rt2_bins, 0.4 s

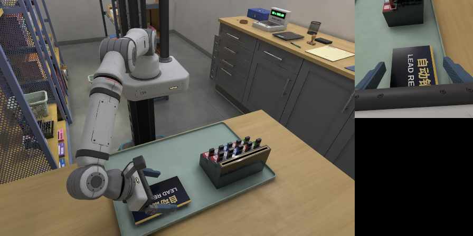R 716 -120 918, -6 78 -62, 100 7 -2, 110. Base. Camera 1066 -228 1460, -73 30 -61, 36 93 2

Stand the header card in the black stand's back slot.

0 125 127 121 128 128 128 0 128 128 128
